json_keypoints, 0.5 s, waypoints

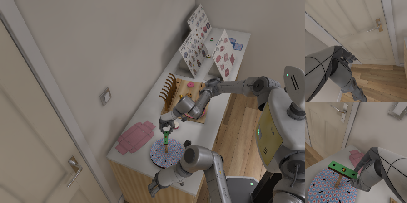R 593 -173 192, 1 20 -98, 100 -6 0, 10, tips 16 32 133, 17 68 135, 7 49 68, -11 46 61. L 569 250 414, 0 0 -100, -96 -29 0, 104, tips 9 10 133, 25 -112 135, 6 -113 135, -11 -113 131. Base. Camera 531 625 1310, 11 -68 -73, -99 -8 -7
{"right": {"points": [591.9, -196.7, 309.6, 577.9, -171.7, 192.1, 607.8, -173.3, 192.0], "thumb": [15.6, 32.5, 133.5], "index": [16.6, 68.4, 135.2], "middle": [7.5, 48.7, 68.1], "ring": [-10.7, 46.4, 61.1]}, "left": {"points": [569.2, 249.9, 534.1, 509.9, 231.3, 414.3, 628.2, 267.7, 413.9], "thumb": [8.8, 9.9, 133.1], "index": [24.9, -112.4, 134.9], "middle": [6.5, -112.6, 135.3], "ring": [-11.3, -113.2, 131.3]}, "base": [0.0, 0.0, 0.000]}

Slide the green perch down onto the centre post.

{"right": {"points": [592.3, -195.6, 304.1, 583.0, -171.0, 186.6, 603.0, -172.3, 186.5], "thumb": [16.7, 39.0, 131.8], "index": [17.9, 61.8, 133.3], "middle": [7.4, 48.4, 68.7], "ring": [-10.7, 45.8, 61.5]}, "left": {"points": [569.4, 250.1, 534.0, 510.1, 231.5, 414.1, 628.4, 267.9, 413.8]}, "base": [-0.3, 0.0, 0.000]}
